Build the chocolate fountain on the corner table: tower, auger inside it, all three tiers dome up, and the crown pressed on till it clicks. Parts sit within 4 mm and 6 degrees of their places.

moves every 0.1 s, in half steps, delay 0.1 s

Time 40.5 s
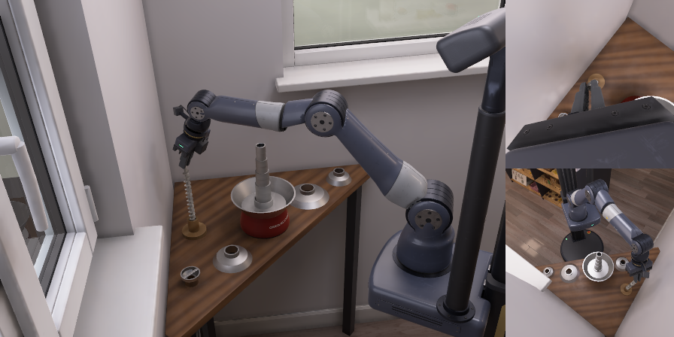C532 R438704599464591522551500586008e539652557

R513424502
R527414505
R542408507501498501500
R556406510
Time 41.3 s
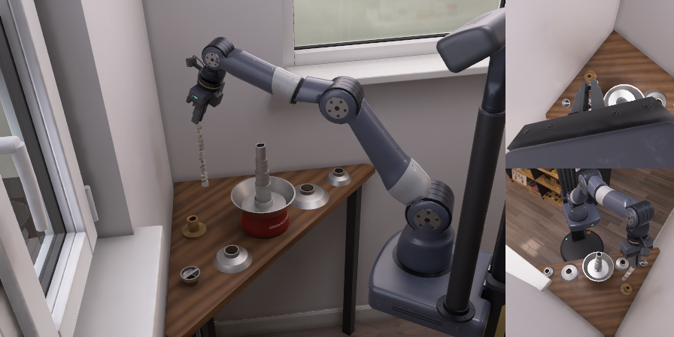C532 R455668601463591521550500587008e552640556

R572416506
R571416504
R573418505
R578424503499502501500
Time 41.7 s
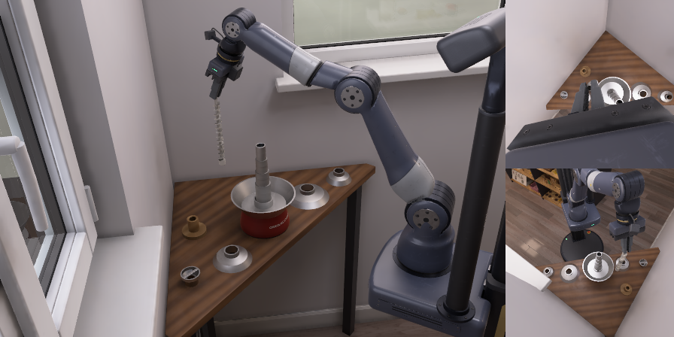C532 R470651602464591521550500586008e560634556

R580430506500504503500
R585450508500506500500
R586470509
R569490509500504497500
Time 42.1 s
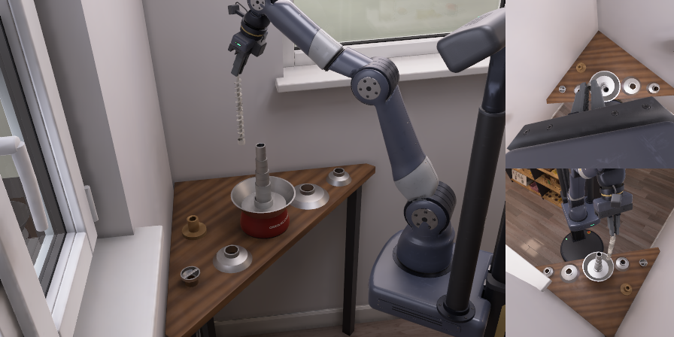C532 R487638603464590522553500585008e573628553

R545502507
R520504503
R508500500
R501500499499500499500
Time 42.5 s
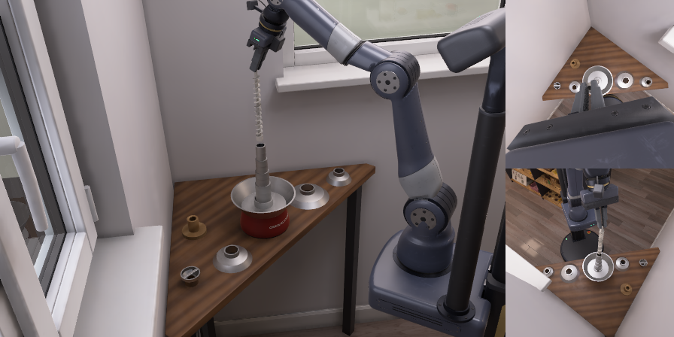C532 R495638604465591523554500584008e578626551

hold
hold
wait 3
R500500500
hold
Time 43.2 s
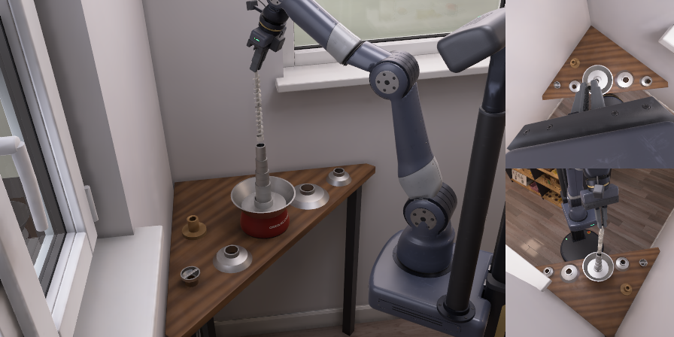C532 R495638604465591522554500584008e577626551

R503500500
hold
hold
R501510501501500501500
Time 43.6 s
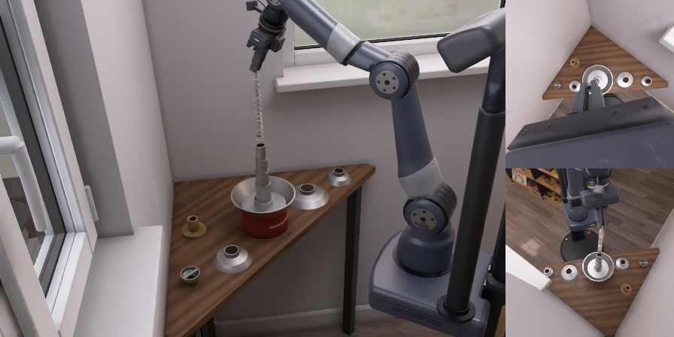C532 R495638604465591522554500584008e578626551

R504522502
R504524502
R504522502
R503534500
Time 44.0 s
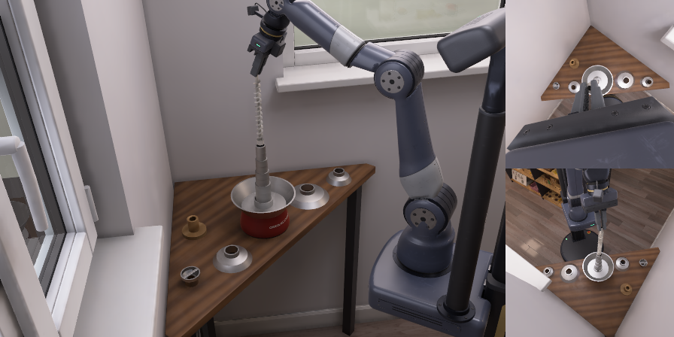C532 R496643604465591523554500584008e581625549

R501548499
R501566499
R500580500
R503584500
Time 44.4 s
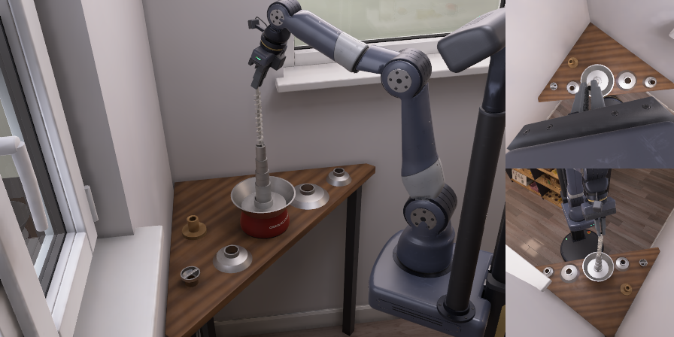C532 R495655604465591523554500584008e585623546

R503588500
R503588500
R501586499
R501584499
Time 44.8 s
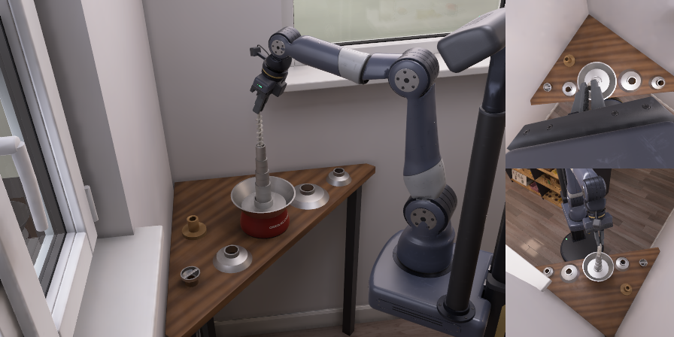C532 R495674604465591523554500584008e587623545

R500584500
R501574501
R503558500
R503538500
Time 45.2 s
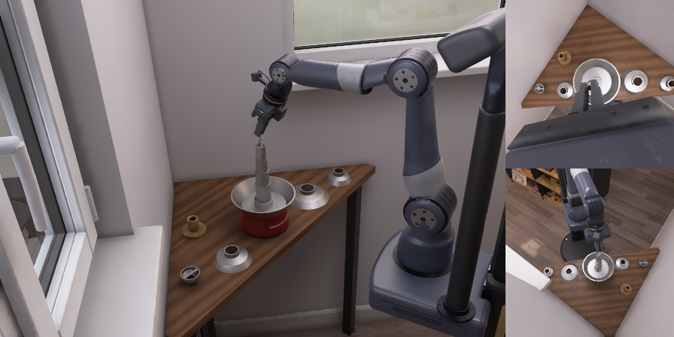C532 R495691604465591523554500584008e586623546

R501524499
R501510499
hold
hold
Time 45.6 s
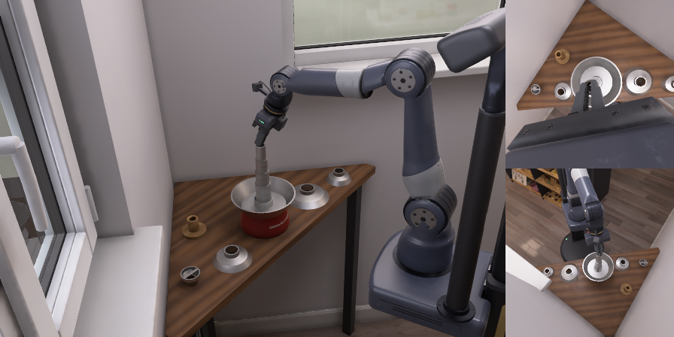C532 R495696604465591523554500584008e585623546

hold
R501500501500500500517
hold
hold
hold
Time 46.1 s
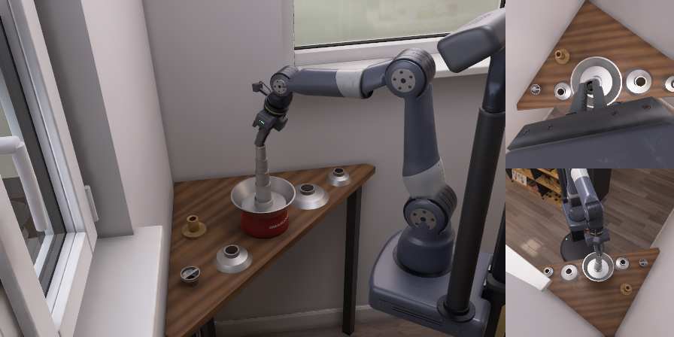C532 R495696604465591523554500584022e585623546

hold
hold
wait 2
R516494493499494501540
R531492487497486506540
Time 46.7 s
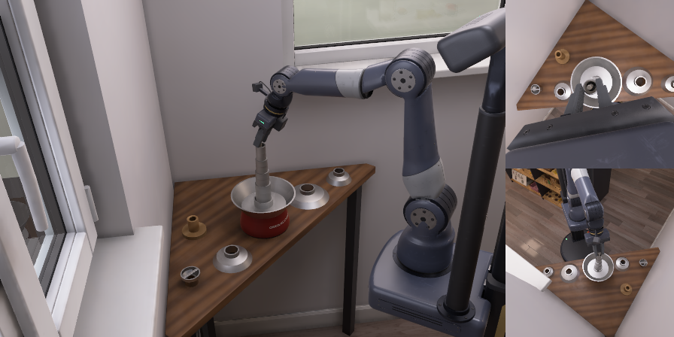C532 R496696603464591522552500585025e586623546

R546506487494478511540
R555530491493470515540
R559552507494468517540
R559566524498470516540
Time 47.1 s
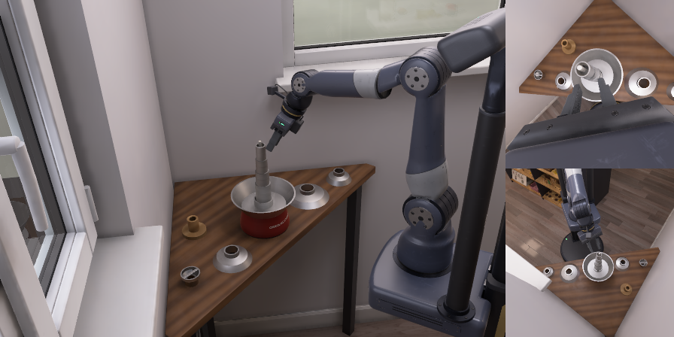C532 R507701602452587510534509594042e594622543

R556576544500474514534
R550578555501478513500
R544582560501480510500
R540580562503482509500
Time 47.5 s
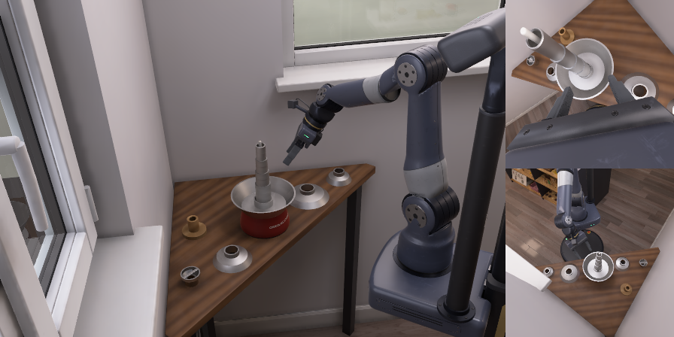C532 R518719613442582500516511598076e590624554

R538582560504482510500
R538582560507484513500
R535584560508486514500
R531586559510486516500
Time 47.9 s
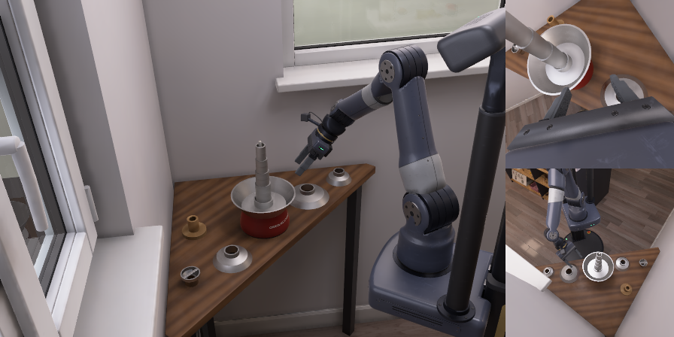C532 R526737626435576496504508600076e587632574

R528588556511486514500
R526580547511488514500
R519560534508492512500
R512540524505496509500
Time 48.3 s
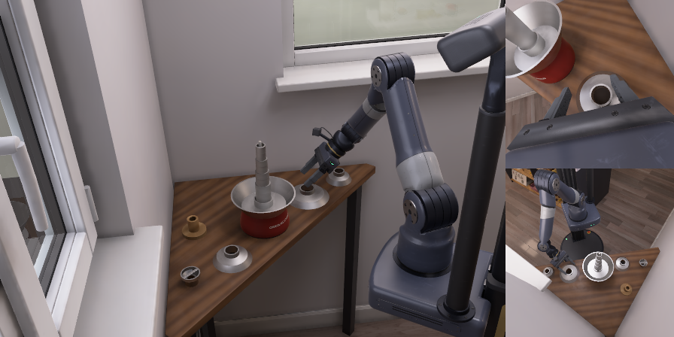C532 R532754637428569495494502600076e586644593

R504518510504498504500
hold
R501498499
hold
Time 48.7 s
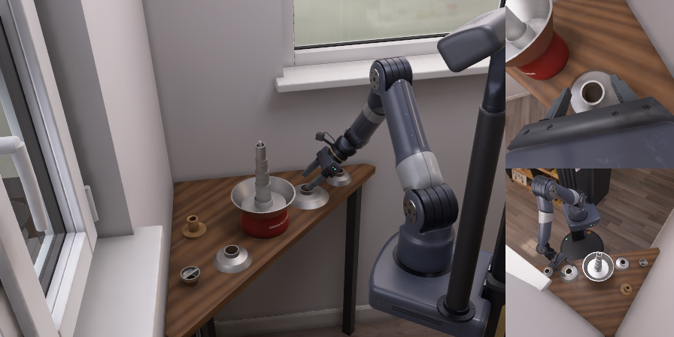C532 R532757638427568495493500600076e587646596

R501500499
R499512499
R497526497500500500485
R500530497
R501528499
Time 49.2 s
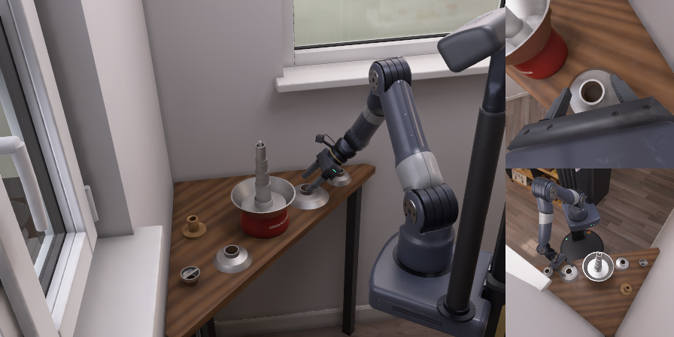C532 R532760638427568495493500600076e586649598

R501516499
R501506499
hold
R500500500500500500460
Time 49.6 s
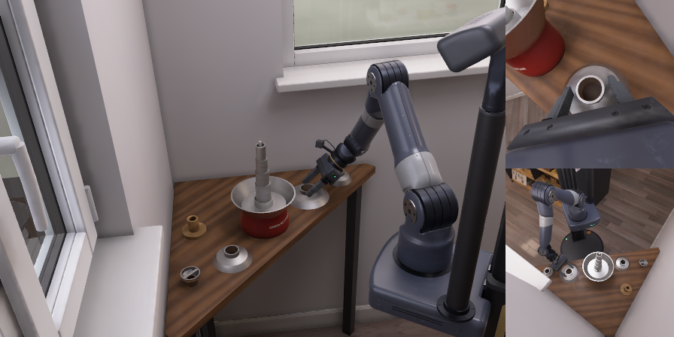C532 R532763638427568495493500600061e585650600

R500498500500500500460
R500498497500500500460
R500498497500500500490
R501498499500500500490
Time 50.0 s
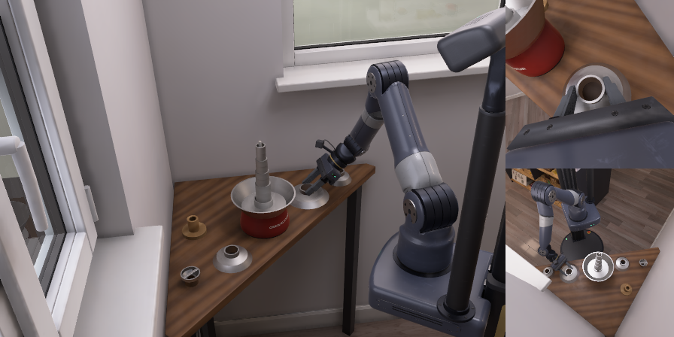C532 R532764638427568495493500600051e585650599

R500498500500500500490
hold
hold
R501498499
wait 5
R500498497
hold
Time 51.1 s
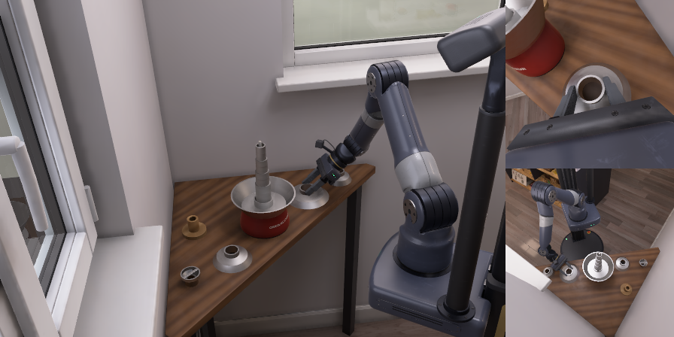C532 R532763638427568495493500600051e585650599

hold
hold
R500480500
R501460501
R500434503500502500500
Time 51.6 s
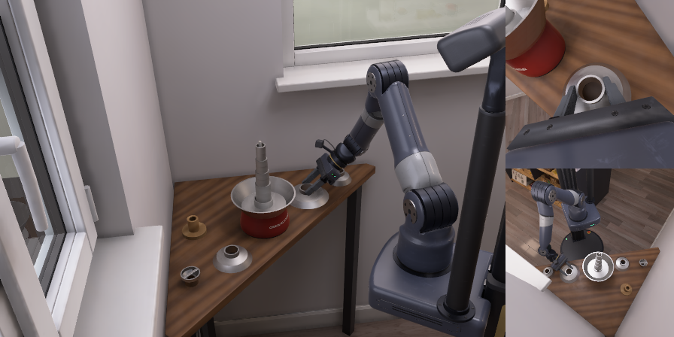C532 R532761638427568495493500600051e586648597

R500412506500504500500
R497398511503506500500
R492396518501506501500
R484398521501506501500
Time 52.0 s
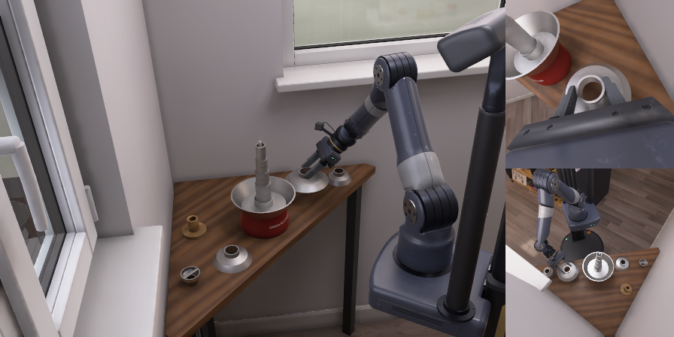C532 R531742640427568499497499600051e589638585

R474398519500506500500
R464400515499506501500
R456402512
R450408503500502500500
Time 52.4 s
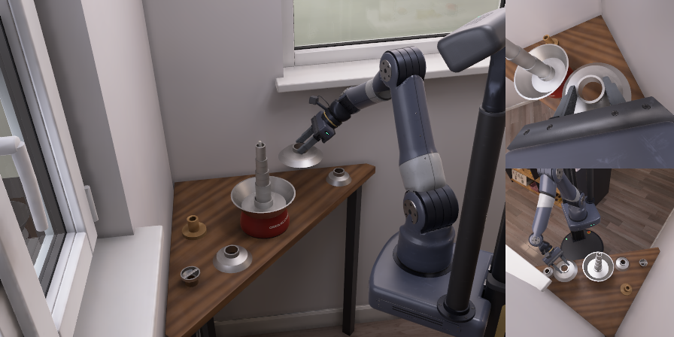C532 R525720644427568501501500600051e589632576

R445410494500502500500
R442410483
R444412473
R450412462
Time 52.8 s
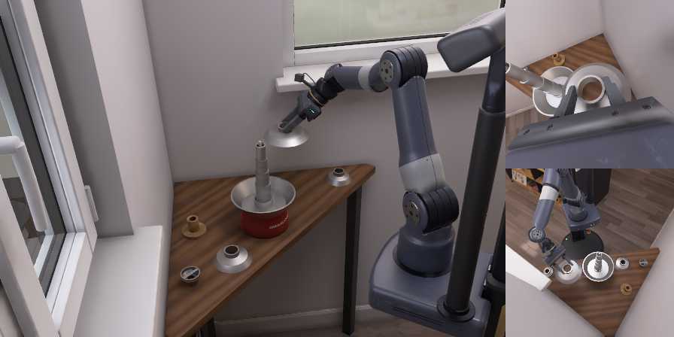C532 R513701642427568502502500600051e587629568

R456418451500498500500
R460426438
R464434427
R467454413
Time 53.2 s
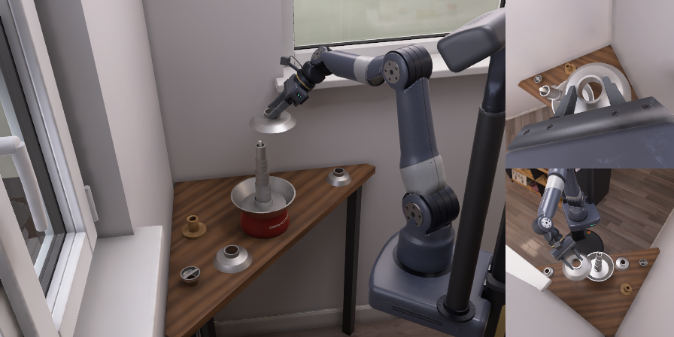C532 R503684631427569502502500600051e589625558

R471478406499502501500
R473500405499504501500
R478516413499504501500
R486520436
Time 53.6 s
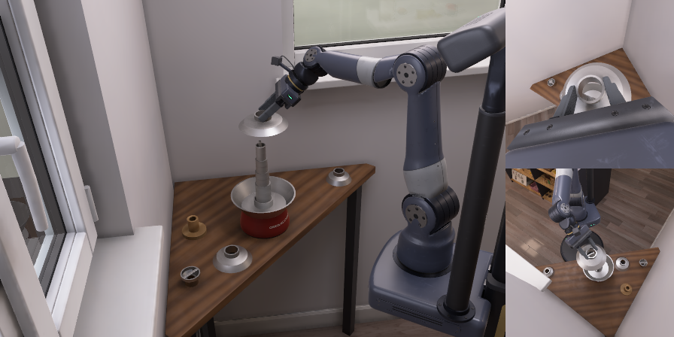C532 R496681611427568503504500600051e593622546

R494516462500502500500
R499508482
hold
hold
